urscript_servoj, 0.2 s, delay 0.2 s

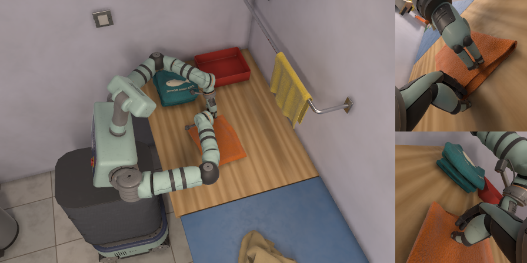R joints 105 30 -79 94 99 -55 23, 485 136 824, 0 0 -100, 18 98 0, 13, tips 13 27 104, 18 52 105, 3 52 105. L joints 79 70 -57 100 121 -78 -7, 553 201 816, -5 16 -99, -28 94 17, 12, tips 13 -27 104, 18 -51 105, 3 -52 106. Torso joints 119. Base. Camera 249 -884 2265, 12 56 -82, 98 -22 0
servoj([1.8326, 0.5197, -1.3824, 1.6339, 1.7305, -0.9625, 0.4096]) # right
rq_move(214) # right
set_thumb([0.013, 0.027, 0.104]) # right
set_index([0.018, 0.052, 0.105]) # right
set_middle([0.003, 0.052, 0.105]) # right
servoj([1.3822, 1.2200, -0.9938, 1.7435, 2.1205, -1.3685, -0.1165]) # left
rq_move(216) # left
set_thumb([0.013, -0.027, 0.104]) # left
set_index([0.018, -0.051, 0.105]) # left
set_middle([0.003, -0.052, 0.106]) # left
set_torso([0.119])
set_base([0.000, 0.000, 0.0000])

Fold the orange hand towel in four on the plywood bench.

servoj([1.8197, 0.5218, -1.3856, 1.6501, 1.7191, -0.9568, 0.4008]) # right
rq_move(228) # right
set_thumb([0.013, 0.033, 0.102]) # right
set_index([0.018, 0.049, 0.104]) # right
set_middle([0.003, 0.050, 0.104]) # right
servoj([1.3786, 1.2150, -0.9984, 1.7402, 2.1137, -1.3673, -0.1178]) # left
rq_move(190) # left
set_index([0.019, -0.062, 0.106]) # left
set_middle([0.003, -0.058, 0.107]) # left
set_base([0.000, 0.000, -0.0004])
